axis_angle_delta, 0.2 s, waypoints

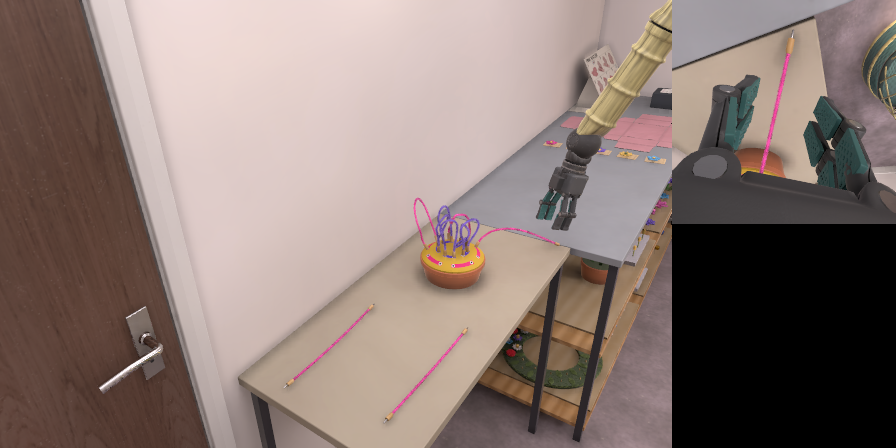R 624 -523 106, 16 24 -96, -81 59 2, 60. Base. Camera 282 864 847, 56 -68 -48, -79 -61 -8

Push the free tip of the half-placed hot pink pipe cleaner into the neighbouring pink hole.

position: 0.4 2.4 0.2; rotation: -0.59 -0.39 -0.71 14.9
base: 0.0 0.0 0.0
